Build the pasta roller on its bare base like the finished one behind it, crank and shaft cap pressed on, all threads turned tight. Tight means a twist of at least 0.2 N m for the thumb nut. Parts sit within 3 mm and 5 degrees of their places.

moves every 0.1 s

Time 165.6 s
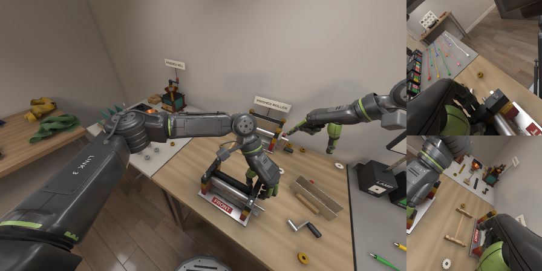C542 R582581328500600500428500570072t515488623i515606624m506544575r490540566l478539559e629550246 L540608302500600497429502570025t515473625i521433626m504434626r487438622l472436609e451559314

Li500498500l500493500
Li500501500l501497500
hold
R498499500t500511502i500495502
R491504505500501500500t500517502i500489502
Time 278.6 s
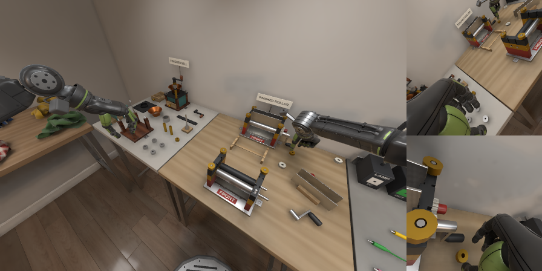C542 R609625363499600501590500543023t515520624i515573625m506543573r490539564l479540558e611552281 L430580340500600500419500442030t515476625i521431626m504431626r487431622l473429609e371548265

R500500499496500498500l500500501
Rr500501501
Rr500501501l500499501
hold
R501501499
R501508499
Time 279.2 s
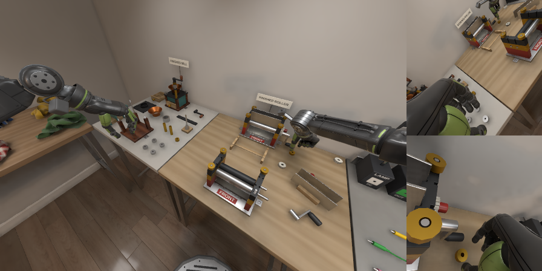C542 R609626363500600499590500543023t515520624i515573625m506543574r490540566l478539559e610552282 L430580339500600500419500442030t515476625i521431626m504431626r487431622l473429609e371548265

R501514499
R500516499
R500515499t500504500i500496500
R501512499
R500510499t500504500e497502502
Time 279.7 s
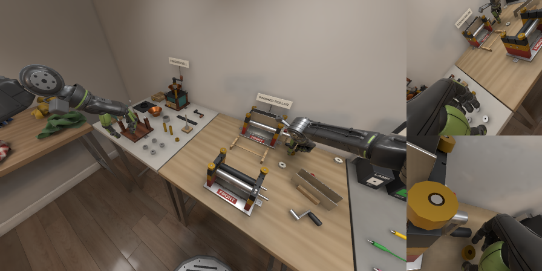C542 R610634363500600499590500543019t515523624i515571625m506543574r490540566l478539559e609556283 L430580339500600500419500442030t515476625i521431626m504431626r487431622l473429609e371548265

Rt500503500i500496500
R500500499t500503500
Rt500503500i500496500
Rt500503500i500496500
Rt500503500i500496500
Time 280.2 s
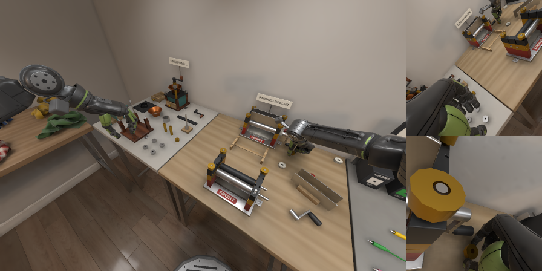C542 R610636363500600499590500543012t515528624i515566625m506543574r490540566l478539559e608556284 L430580339500600500419500442030t515476625i521431626m504431626r487431622l473429609e371548265

Rt500503500i500496500
Rt500501500i500498500
Rt500505499i501495499m500500499r500500499l500500499
R500498499t500510497i501491497m500500497r500500497l501500497
R500489499t501510497i502490497
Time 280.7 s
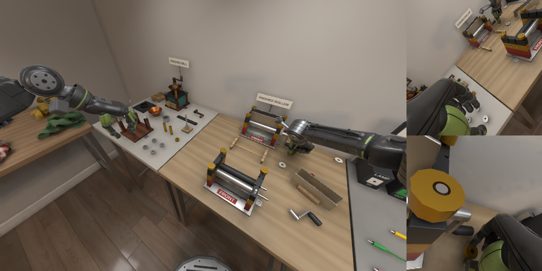C542 R610635362500600499590500543009t515529624i515564625m506543572r490540564l479539558e608556284 L430580339500600500419500442030t515476625i521431626m504431626r487431622l473429609e371548265

R498480499500499500500t501511497i501489497m500500497r500500497l501501497
R487477495500495500500m500500497r500500497l501501497
R474477491500490500500m500500497
R463480487500486500500m500500497r500500497l500500498
R456483486500484500500e503486495
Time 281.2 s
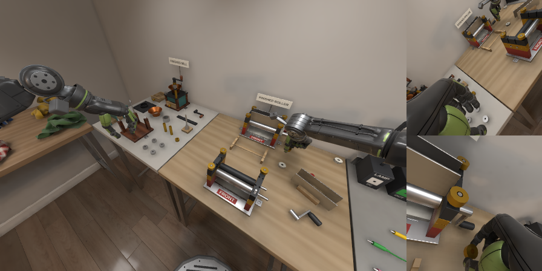C542 R597624359501600499582500558009t515529624i515564625m506544568r490540560l479540554e611551281 L430580339500600500419500442030t515476625i521431626m504431626r487431622l473429609e371548265

R455485485500483500500m500500497r500501497l500500498
R454485485500483500500
R456485485500484501500m500500497l500501498
R460486487500485501500m500501498r499501498e497492502
R470490489499488500500e496492503
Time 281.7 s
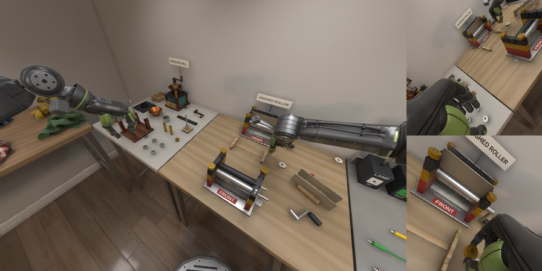C542 R573617352501600500561500580010t515529624i515564625m506544564r490541557l479541551e611545280 L430580340500600500419500442030t515476625i521431626m504431626r487431622l473429609e371549265

R480493493500492500500e496495503
R491496496500496501500m500501499r500502499l500501499
R498498498
hold
R501499499
hold
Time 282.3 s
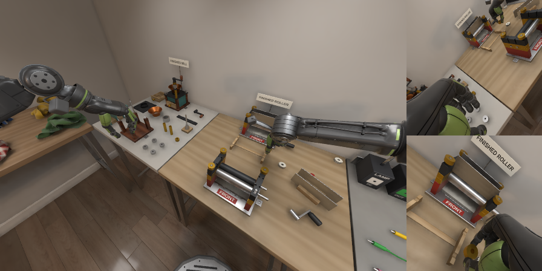C542 R569615350500600499556500583010t515529624i515564625m506545563r490543556l478542550e611544280 L430580340500600500419500442030t515476625i521431626m504431626r487431622l473429609e371548265

hold
B496499500
B486495499
B472491499
B459487500
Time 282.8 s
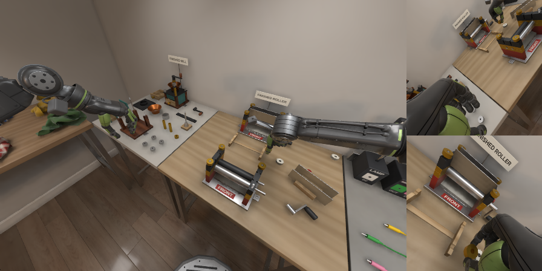C543 R570616349500600499556501583010t515529624i515564625m506545563r490543556l478542550e611543279 L430580338501600500419500442030t515476625i521431626m504431626r487431622l473429609e371548264

B450484500
B446482500
B449483500
B456486500
B467490500
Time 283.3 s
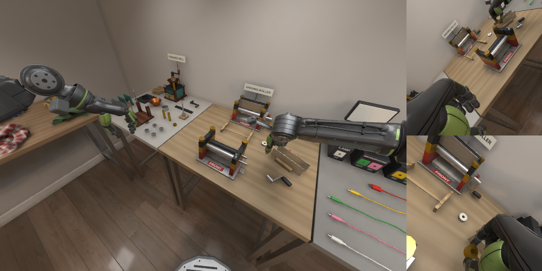C542 R569615351500600500556500583010t515529624i515564625m506545563r490543556l478542550e610544284 L430579340500600501419501442030t515476625i521431626m504431626r487431622l473429609e370549269

B481494500
hold
hold
hold
hold
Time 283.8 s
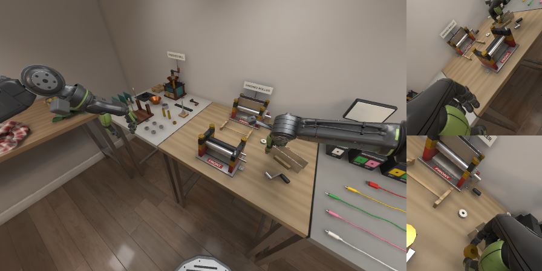C543 R569616350500600499556501583010t515529624i515564625m506545563r490543556l478542550e611544279 L430580340500600500419500442030t515476625i521431626m504431626r487431622l473429609e371548264

hold
hold
hold
hold
hold
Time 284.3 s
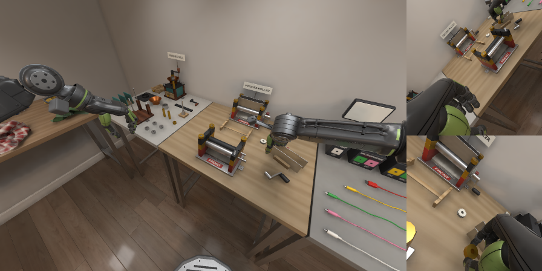C542 R569615351500600500556500583010t515529624i515564625m506545563r490543556l478542550e611544281 L430580340500600500419500442030t515476625i521431626m504431626r487431622l473429609e371548265

R492494497500497500500
R483487493500493500500
R473481489500490500500 L500498497
R466478487500488500500
R462476487500486500500e490486506
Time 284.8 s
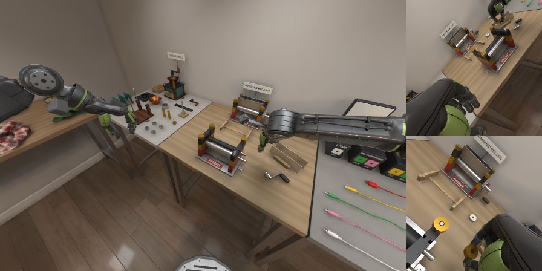C542 R556607346500600500542500591010t515529624i515564625m506545563r490543556l478542550e609541282 L430580339500600500419500442030t515476625i521431626m504431626r487431622l473429609e371548265

R462475488500485500500e489484506
R460476486500485500500e488486507
R460480486500485500500e487488508
R462485486500485500500e485490509
R465491487499486500500e485494510
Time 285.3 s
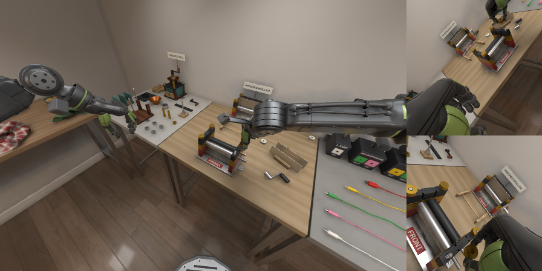C542 R534597339501600500514500599010t515529624i515564625m506545563r490543556l478542550e602533286 L430580339500600500419500442030t515476625i521431626m504431626r487431622l473429609e371548265

R476500491500490501500e490500508
R488507495500495501500
R497506498t500511498i502489497
hold
hold
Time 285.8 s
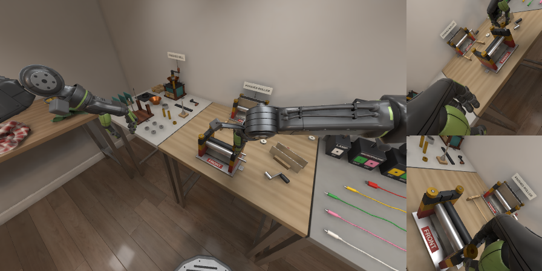C542 R529599338500600499507501600010t515529624i515564625m506545563r490543556l478542550e599534288 L430580339500600500419500442030t515476625i521431626m504431626r487431622l473429609e371548265

hold
hold
R501501499500500501500
R502503499
R502504498500500501500
R501504498
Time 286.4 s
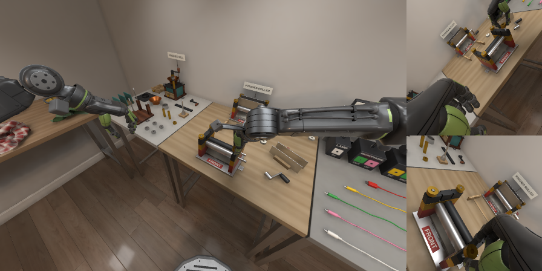C542 R529600338499600499507501600010t515529624i516564625m506545563r490543556l478542550e600535288 L430580339500600500419500442030t515476625i521431626m504431626r487431622l473429609e371548265

R501505499
R501505499
R501504499
R501504499
hold
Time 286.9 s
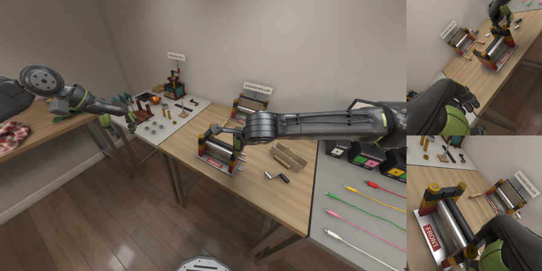C542 R529603338499600499507501600010t515529625i516563625m506545563r490543556l478542550e600537289 L430580339500600500419500442030t515476625i521431626m504431626r487431622l473429609e371548265

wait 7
Rt501506499i501495499
Rt500501500i500499500
Rt500498500i500502500
Rt500496500i500504500
Rt500489500i500511500m500500502r500499502l500499501
Rt501485499i500514500m500499506r500496504l501498505
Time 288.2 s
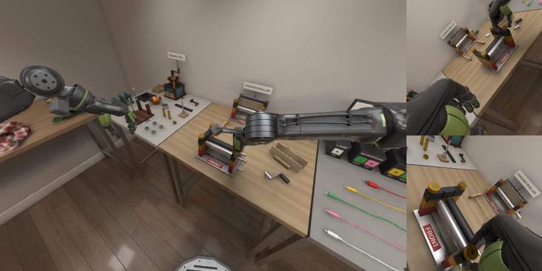C542 R529604338499600499507501600022t515521625i516571625m506545564r490543557l478541551e600537289 L430580339500600500419500442030t515476625i521431626m504431626r487431622l473429609e371548265

Rt500489499r500499505l500499504
Rt500495500m500500506r500499503l501498504
Rm500500505r500501505l500499504
Rt500501500i499500500m500499505l501499504
R502499497l500501503
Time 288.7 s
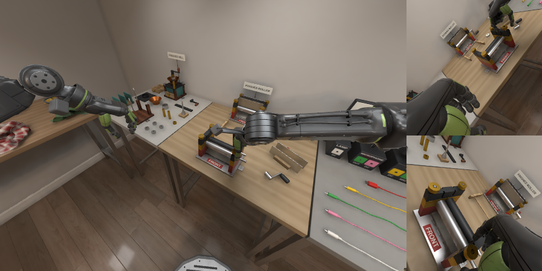C542 R529604337499600499507501600032t515514624i515579625m506544573r490541564l479539558e600537289 L430580339500600500419500442030t515476625i521431626m504431626r487431622l473429609e371548265

R506499495500500499500r500500502l501500502
R508498491l500500501
R508499487r500499501
R506499485r500499501
R503499484
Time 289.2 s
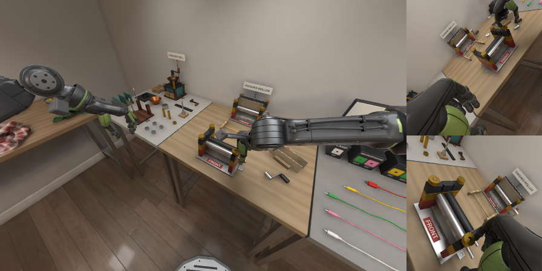C542 R532603332500600499507501600032t515514624i515579625m506543574r490540566l478539560e603537286 L430580339500600500419500442030t515476625i521431626m504431626r487431622l473429609e371548265

R498499484
R494500485i501499500
R489500488i502497500
R485500491500499500500i503494500
R483499497i503493500
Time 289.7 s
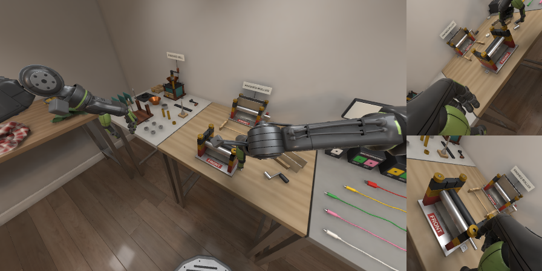C542 R530603327501600500510500599035t515514624i512586625m506543574r490540566l478539560e600536287 L429580339500600500419500442030t515476625i521431626m504431626r487431622l473429609e370548265

R480499502i504491500
R479499507i505489500e488497508
R480499510
R483499512i505492500
R486500512
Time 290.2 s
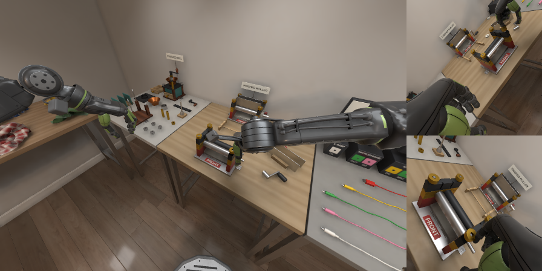C542 R529603332502600500513500599029t515514624i514573625m507543574r490540566l478539560e595535291 L428579340500600501419500442030t515476625i521431626m504431626r487431622l473429609e368549266

R490500510i505500500
R494500506i504504501
R497500501i504508501
R499500496i505509501
R499499490i505507501
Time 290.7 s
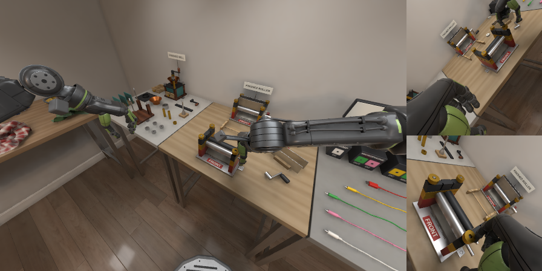C542 R533603331501600500510500600030t515515624i516576625m507543574r490540566l478539560e602536286 L429580340500600500419500442030t515476625i521431626m504431626r487431622l473429609e371549265

R497499487i505507501
R492499487
R487500489i503499500
R483500492i502494500
R480499496i503490501
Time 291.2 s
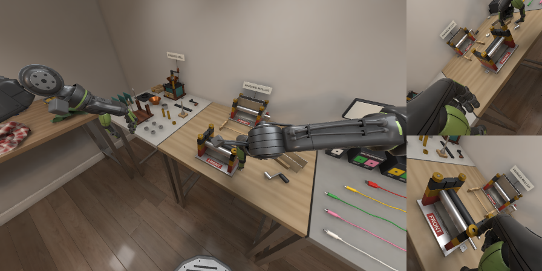C542 R530604327501600500511500599038t515514624i512591624m507543574r490540566l478539560e600536287 L429580339500600500419500442030t515476625i521431626m504431626r487431622l473429609e370548265

R479499500i505486501e485497510
R478499504i507484501
R479499507i508482501
R482499510i508483500
R485499510i508485500
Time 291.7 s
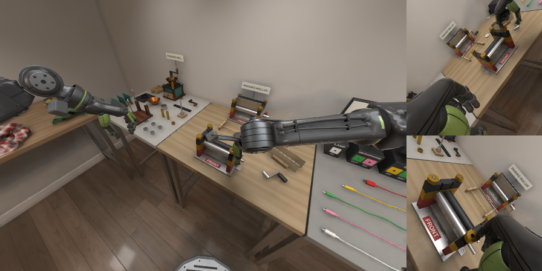C542 R528604332502600500514500599031t515514624i513578625m507543574r490540566l478539560e595536291 L428580340500600500419500442030t515476625i521431626m504431626r487431622l473429609e368549265

R490499507
R494499503
R497499498i507496500
R498499493i506499500
R498499489i505500500
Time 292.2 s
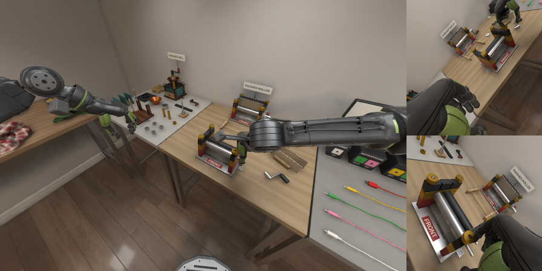C542 R532604331501600500510500599029t515515624i517575625m507543574r490540566l478539560e601537287 L429580340500600500419500442030t515476625i521431626m504431626r487431622l473429609e370549265

R496499487i504500500
R492499486i504498500
R488500486e493496504
R483500489
R479499493i503486500
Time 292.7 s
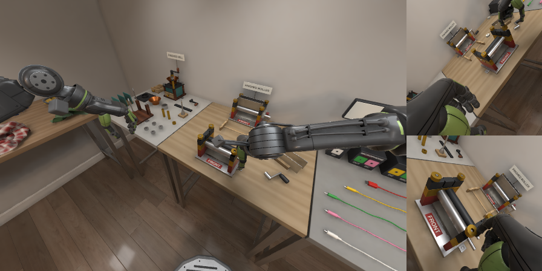C542 R530604327501600500511500599037t515514624i515589625m507543574r490540566l478539560e600536286 L429580339500600500419500442030t515476625i521431626m504431626r487431622l473429609e369548264

R477499497i504483500
R477499502i505481500
R478499505i508479500
R481499507i508479499
R484499509i508481499
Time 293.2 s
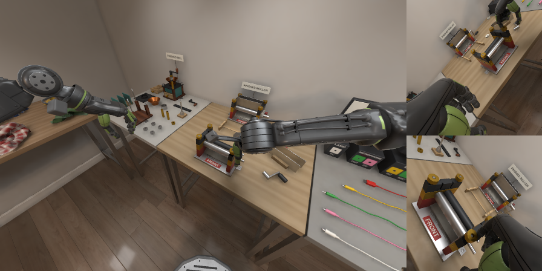C542 R528604332502600500514500599031t515514624i513578625m507543574r490540566l478539560e595536290 L428579340500600500419500442030t515476625i521431626m504431626r487431622l473429609e368549265

R488499507i508484498
R492499504i507488499
R495499499i507492499
R498499494i506496500
R498499490i505498500
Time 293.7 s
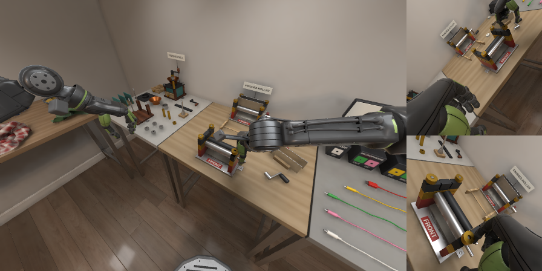C542 R532604332501600500510500599028t515515624i518572625m507543574r490540566l478539560e601537287 L429580340500600500419500442030t515476625i521431626m504431626r487431622l473429609e370549265

R496499487i504499500e505496495
R493500485i504498500e500496499
R489500485i503496500
R484500488i502493500
R480500493
